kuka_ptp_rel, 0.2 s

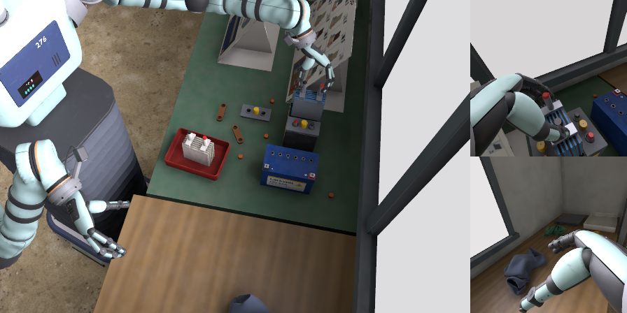R joints 37 31 -10 137 130 141 -132, 489 -217 348, 69 40 -61, 52 -86 2, 81, tips 13 -10 103, 18 89 104, 3 90 105. L joints 49 54 -17 61 92 -70 46, 647 395 225, 13 -53 -84, -95 -30 4, 50, tips 12 -7 105, 20 -69 105, 4 -71 105. Torso joints 316. Base. Camera 811 -365 1153, -23 43 -87, 87 49 2

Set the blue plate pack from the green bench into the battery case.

R: PTP_REL {A1 0.03, A2 0.01, A3 -0.05, A4 0.00, A5 -0.04, A6 0.04, A7 0.00}
L: PTP_REL {A1 -0.75, A2 -0.61, A3 0.00, A4 -0.30, A5 -0.55, A6 1.14, A7 -0.89}
L: GRIP(35.2)
